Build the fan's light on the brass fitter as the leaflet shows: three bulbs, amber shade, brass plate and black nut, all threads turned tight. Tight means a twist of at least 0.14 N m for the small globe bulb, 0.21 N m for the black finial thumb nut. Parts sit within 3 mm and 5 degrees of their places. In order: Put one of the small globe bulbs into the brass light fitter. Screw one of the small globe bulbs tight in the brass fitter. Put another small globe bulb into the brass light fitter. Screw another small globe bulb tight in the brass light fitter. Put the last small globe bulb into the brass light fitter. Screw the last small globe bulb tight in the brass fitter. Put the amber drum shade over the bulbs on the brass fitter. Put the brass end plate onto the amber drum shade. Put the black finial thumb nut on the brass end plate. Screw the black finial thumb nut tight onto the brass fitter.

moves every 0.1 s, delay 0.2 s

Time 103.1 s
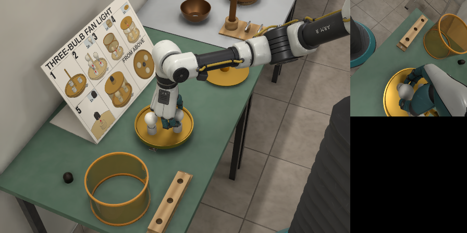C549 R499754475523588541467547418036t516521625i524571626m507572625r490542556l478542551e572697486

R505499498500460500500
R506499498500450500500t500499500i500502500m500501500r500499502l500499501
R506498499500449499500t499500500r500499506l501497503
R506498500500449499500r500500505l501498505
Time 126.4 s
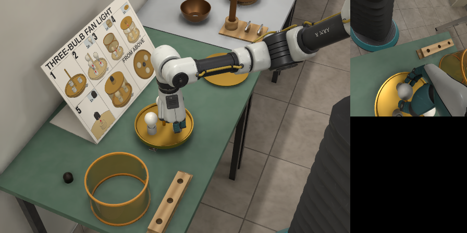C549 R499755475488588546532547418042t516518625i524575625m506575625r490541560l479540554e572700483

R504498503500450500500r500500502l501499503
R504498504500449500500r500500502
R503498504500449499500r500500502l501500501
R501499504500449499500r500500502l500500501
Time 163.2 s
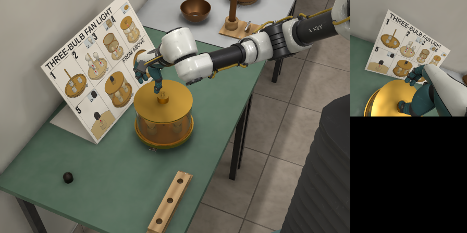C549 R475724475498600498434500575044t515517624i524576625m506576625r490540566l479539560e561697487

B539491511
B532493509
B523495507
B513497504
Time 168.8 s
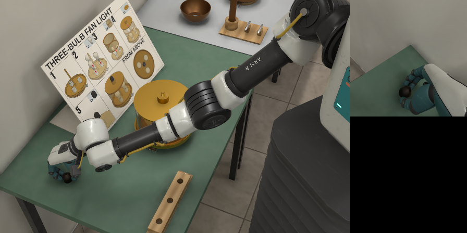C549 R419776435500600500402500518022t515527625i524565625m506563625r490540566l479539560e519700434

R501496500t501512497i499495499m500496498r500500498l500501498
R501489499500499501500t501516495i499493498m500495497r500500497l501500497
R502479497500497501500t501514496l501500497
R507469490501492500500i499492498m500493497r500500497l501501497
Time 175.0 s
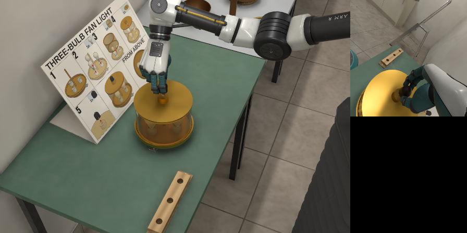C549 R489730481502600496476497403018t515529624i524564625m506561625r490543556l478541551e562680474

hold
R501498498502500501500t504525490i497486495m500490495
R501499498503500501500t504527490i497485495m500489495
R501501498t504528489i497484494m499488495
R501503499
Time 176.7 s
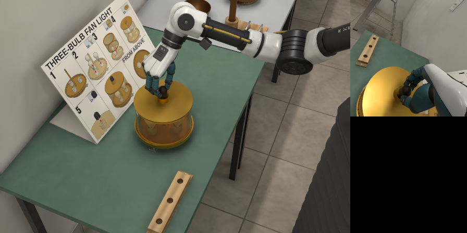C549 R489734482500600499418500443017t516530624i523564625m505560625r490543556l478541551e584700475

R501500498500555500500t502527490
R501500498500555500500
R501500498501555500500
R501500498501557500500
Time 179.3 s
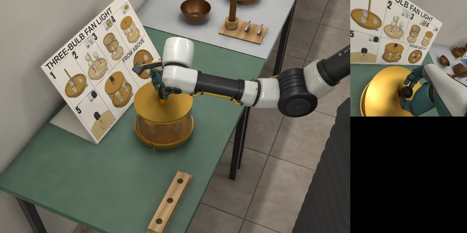C549 R489734481507599491443511582031t515524624i524569625m506570625r490541563l479539557e577704451

R499498497499440498500r500500502
R501497496500440500500l500500501
R502497496500441500500r500499501
R502498497499443500500
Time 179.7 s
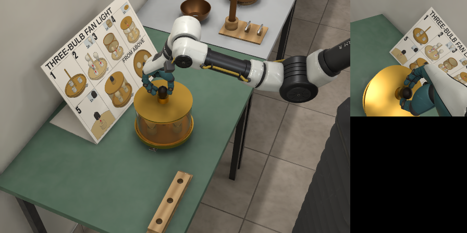C549 R488734481517598500402517508030t515524624i524569625m506569625r490541565l478539559e578702463

R502498497499444499500
R503498497499445499500
R503498498500445500500
R504498498500446500500
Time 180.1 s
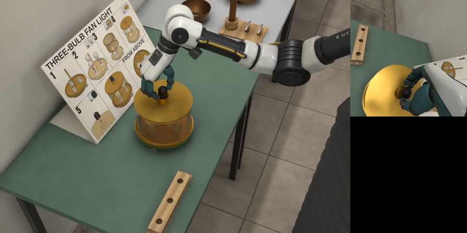C549 R489734480513598513428518433030t515524624i524569625m506569625r490540566l478539559e571693469

R504497498500448500500
R504497499500452499500
R503497499500465499500
R502497498500483500500
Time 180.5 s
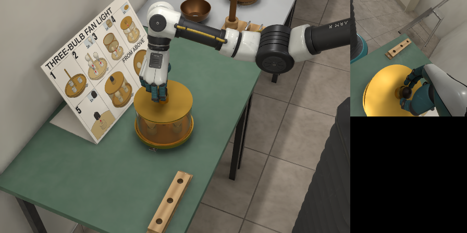C549 R489734480500598518495518402030t515524624i524569625m506569625r490540566l478539559e558679465

hold
hold
hold
hold
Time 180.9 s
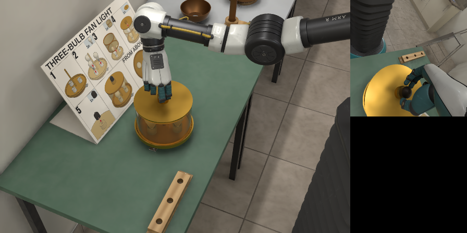C549 R489733480496598518518518403030t515524624i524569625m506569625r490540566l478539559e555675464

Rt500505500i500496500m500495500
R502498498500500500500
R502498499t500502500i500496500m500495500
Rt500499500i500496500m500495500
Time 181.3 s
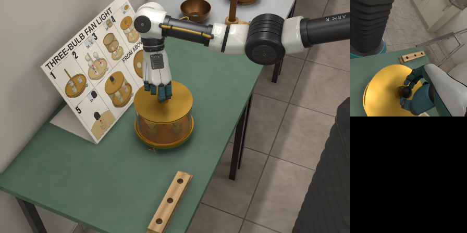C549 R489733480497598518518518403025t515526625i524566625m506565625r490540566l478539559e555675464

Ri500496500m499500500
Ri500495500
Rt501508499i499499500m500497499
R501498499500503500500t501516496i499495498m500492497r500500498l501500498
R500498499500518500500r500500497
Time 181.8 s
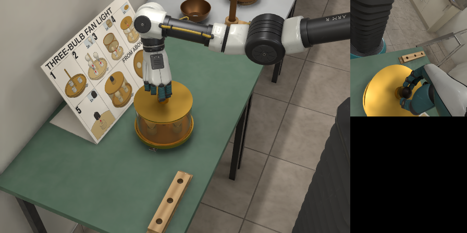C549 R489733480497598517518518403023t515525625i524562626m506564625r490540566l478539559e555674464

R500498499500534501500t501516496i499492497m500492497r500500497l501500497
R500498499500543501500t501518494i498491497m500490496r500500497
R499498499500549500500t502521493i498490496m500489495r500500497l501500498
R498498499500553500500t503525492i498489496m499487495r500500497l500500498
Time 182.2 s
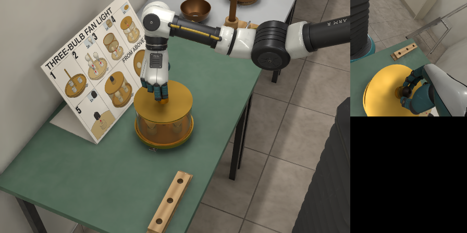C549 R489734480504598517477518404020t515527624i524562625m506563625r490540563l479540556e563685467

R499498500500554501500t502521494i498491497m499489496r500500497l500500498
R499498500500555501500t502522493r500500497l500500498
R499498501500557500500t503525492i498489497m500488495r500501497l500501498
R499498501500557500500t503527490i498488496m500487494l500501498
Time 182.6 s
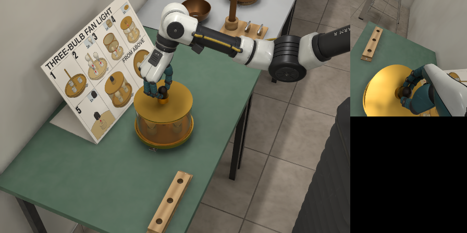C549 R489734481515598509416517448019t515528624i524562625m506563625r490540559l479540554e575697468

R499498501500558500500
R500498501500559500500r499501499l500501499
R501498501501560500500l500501499
R501498502501561500500
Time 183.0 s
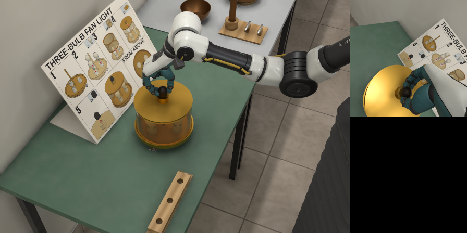C549 R489734481516599494406517529019t515528624i524561625m507563625r490541557l478541552e578703459

R501498501500561499500m499486494r500502499
R502498501500561499500
R503498501500561499500
R503498500500561499500
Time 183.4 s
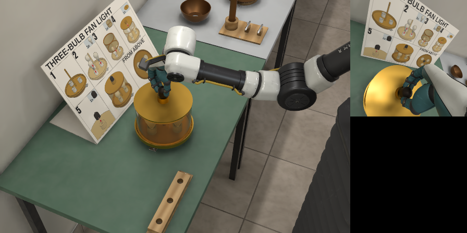C549 R489734482506598484462517591019t514527624i524561625m507562625r490542556l478542551e572700449

R503498499500560499500
R503498499500559499500t505528490i498490496
R503497499500544499500
R502497499500521499500
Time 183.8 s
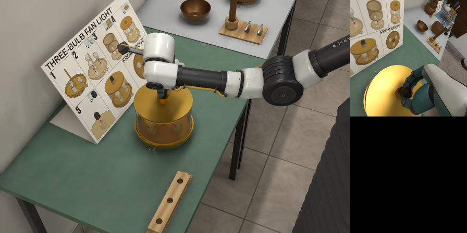C549 R489734482491598485545517588019t513527624i523561625m507563625r490543556l478542551e560688446

hold
hold
Rt504520494i499493498m499490496
Rt501506499i500498499m500497499
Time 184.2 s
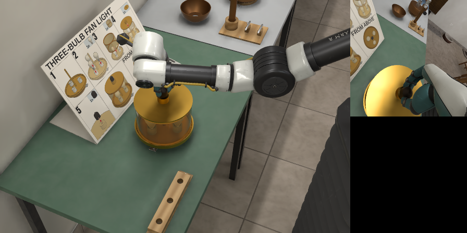C549 R489734482489599487561517578019t514527624i523561625m507563625r490543556l478542551e557685446

Rt500499500i500501500m500501500
R501498500499496500500t500497500i500503500m500503500
R500498500499477500500t500496500i500505500m500505500
R499498499500456499500
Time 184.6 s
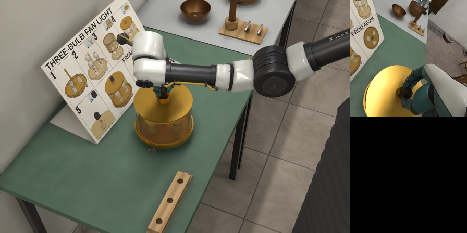C549 R489734482489598486556518581025t513524624i523563625m507565625r490543556l478542551e558685447

R499499498501443499500
R499498498500440500500m500501500
R499498498500439500500t501501500i500501501m500501500r500497503l500498504
R499498498500440500500i500502501r500498506l500499503
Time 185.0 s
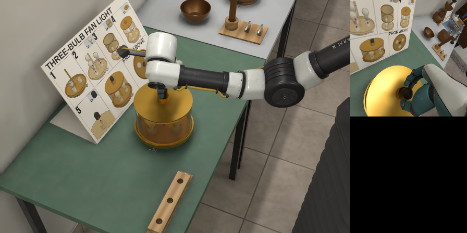C549 R489734482502598483490518598030t513522624i524567625m507568625r490543556l478542551e568697447

R499499497500440500500t501502500r500499505l501498506
R499499497500440500500t501501500i500501500r500500503l501499504
R500499496500440500500t501501500m499500500r500500502l501499504
R501498496500440500500r500500502
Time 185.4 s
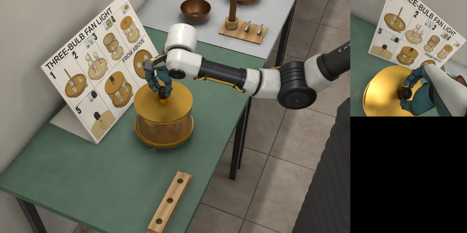C549 R488734481515598491418518555030t514524625i524569626m507569625r490541562l479539557e577703455

R501498496500441500500r500500502
R501498497499441500500r500500502
R502498497499443500500r500500502
R503498497499444500500
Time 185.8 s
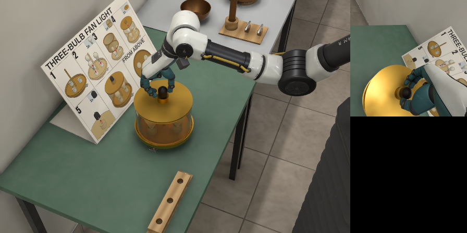C549 R488734481517598506405518473030t515524625i524569626m506569625r490540564l479539559e577700465

R503498497499445499500
R503498498499445499500
R504497498499447499500
R504497498500451500500
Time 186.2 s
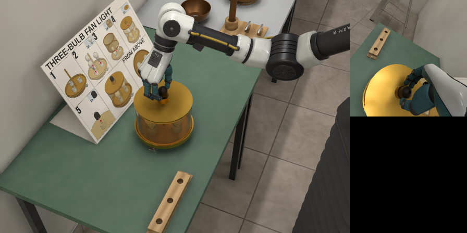C549 R489734481508598516455518413030t515524625i524569626m506569625r490540565l479539559e567689468

R504497498500454500500l500500501
R504497498500468500500
R503497498500485500500
hold
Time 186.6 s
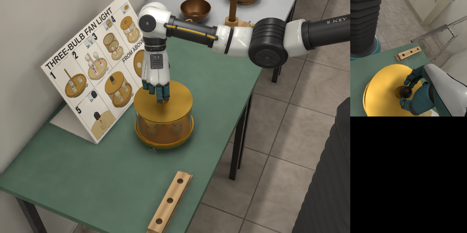C549 R489734480497598517515518403030t515524625i524569626m506569625r490540566l479539560e556676464

hold
hold
hold
R501498499t500506500i500494500m500495500
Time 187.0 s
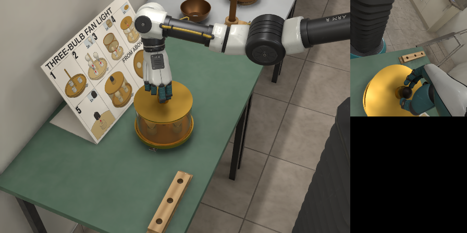C549 R489734480496598517518518403030t515524625i524569626m506569625r490540566l479539560e555675464

R501498499
Rt500502500i500494500m500495500
Rt500499500i500499500m500495500
Rt500507498i500496499m500498499
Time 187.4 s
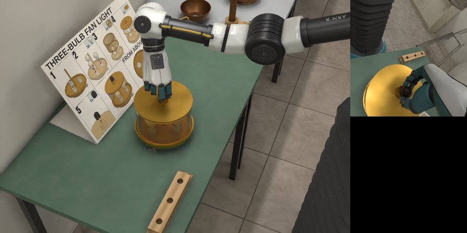C549 R489734480497598517518518403023t515526625i524564626m506564626r490540566l479539560e555674464

Rt501519495i499492497m500494497r500500498l500500498
Rt502524493i498490497m500492496r500500497l501500497
R501497498500503500500t502522493
R500497498500518500500i498490497m500491496r500500497l501501497
R500498498500533500500r500500497
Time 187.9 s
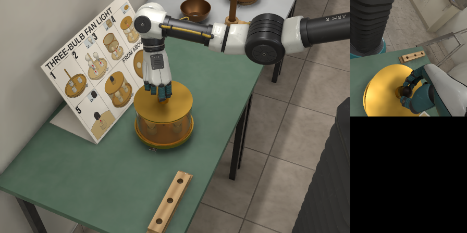C549 R489734481497598517516518403020t515528624i524563625m506564625r490540563l479539557e555675464

R499498498500543501500t502524492i498488496m499489496l500500498
R499498499500549501500r500500497l500500498
R498498499500553501500t502526491i498488496l500500498
R498498500500555500500t502527490i498487496m500489495r500501497l500501498
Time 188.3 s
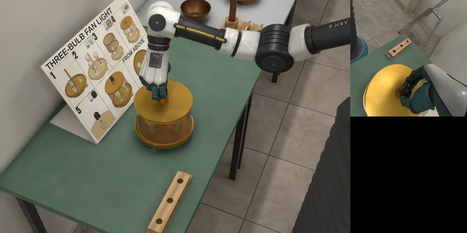C549 R489734481507598516460518410019t515528624i524562625m506563625r490540560l479539554e566688468

R498498500500555500500t503529489i498486495m500488494l500501498
R498498500500556500500
R499498501501557501500i498487495m500488495r499501499l500501499
R499498502501559501500l500501499
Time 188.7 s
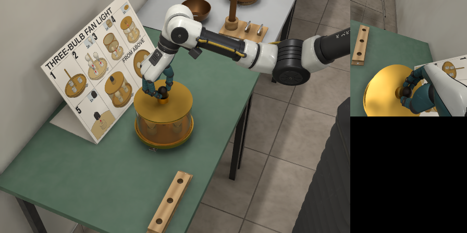C549 R489734481517598506408518466019t515528625i524561625m506563625r490541557l479541552e576699467

R500498502500560500500
R500498502500561500500i497488496r500501499
R500498502501561499500
R501498502501561499500
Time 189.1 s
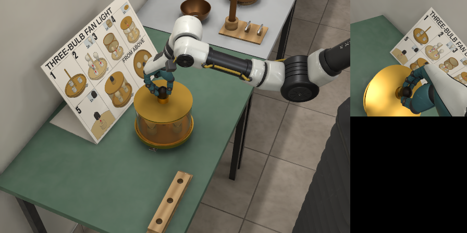C549 R489734481514599491414517548019t514528625i524561625m506563625r490542556l478542551e578704456

R502498502501561499500
R502498501501561499500
R503498501500561499500
R503498500500560499500
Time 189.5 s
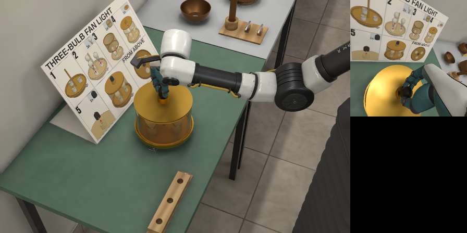C549 R489734481502598483483517597019t514528625i523561625m506563625r490542556l478542551e569698448

R503498500500558499500
R503497499501543499500t506529489r500501500
R503497500500522499500
hold
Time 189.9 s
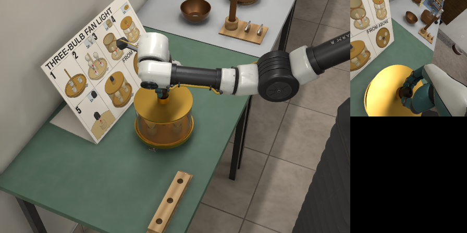C549 R489734482489598486556517581019t513529624i523561625m506564625r490543556l478542551e558686446

hold
Rt506528490
Rt503514496i499494498m499494497
Rt499500500i500501500m500501500
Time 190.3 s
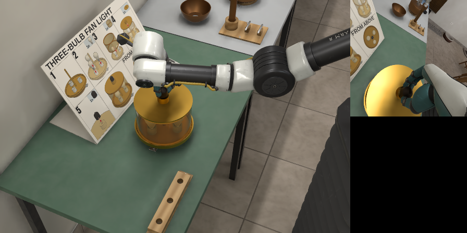C549 R489734481488598487561518577019t514528624i523561625m506563625r490543556l478542551e557685447

Rt500498500i500502500m500503500
R501498500500496499500t500496500i500504500m501504500
R500498500500476499500t501496499i500507500m500506500r500498502l500499502
R499498499500455500500i500505500m500503500r500498504l500499503
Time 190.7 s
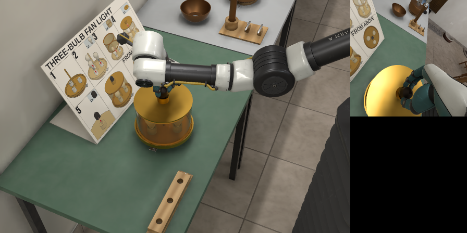C549 R489734482489598486559517579025t514525625i523564625m506566625r490543556l478542551e557685447

R500499498500444500500t501500500r500497504l501497504
R500498498501440500500r500499506l501499505
R499498499501440500500
R498499498500439500500r500500504l500500503
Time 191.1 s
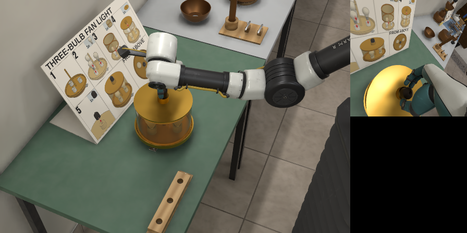C549 R489734482501598483491517598031t515523624i523569625m506569625r490540561l479539556e568697447

R499499497500440500500t500501500
R500498497500440500500r500500502l500500502
R500498496500440500500t500501500
R500498496500439500500
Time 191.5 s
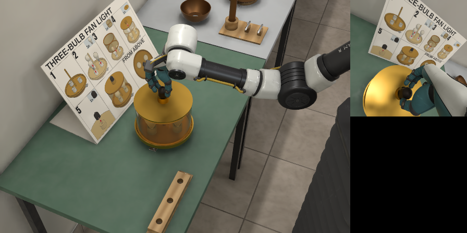C549 R489734481515598491418517555030t515524625i523569625m506569625r490540565l478539559e577703455

R501499496500440500500
R501498497499442500500
R502498497499443500500
R503497497499444500500
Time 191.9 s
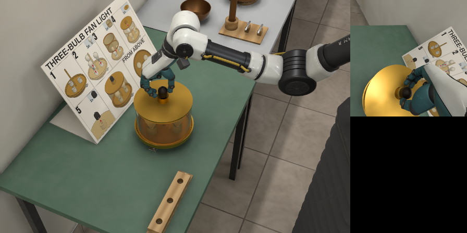C549 R489734481517598506405518473030t515524625i523569625m506569625r490540566l478539560e577700465

R503498497499445499500
R503498498500445499500
R503498497500447499500
R504497498499451500500
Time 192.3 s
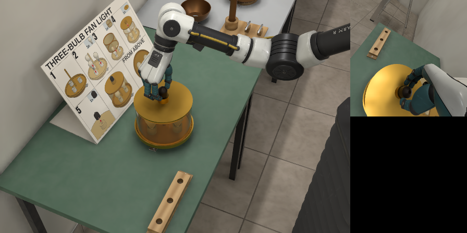C549 R489734481508598517455518413030t515524625i523569625m506569625r490540566l478539560e567689468

R504497499499455500500
R504497499500468500500
R503497498500486500500
hold
